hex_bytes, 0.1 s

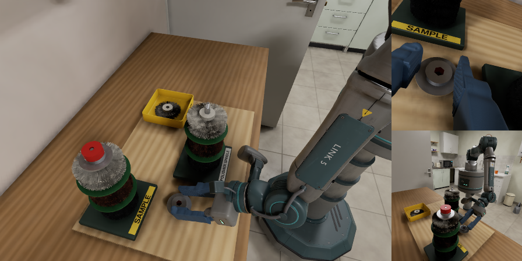R -23 530 270, -83 47 30, 33 -2 94, 43. Camera 1443, 1 74 67, 100 -1 0

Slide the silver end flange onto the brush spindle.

7E57FB83580080080084B
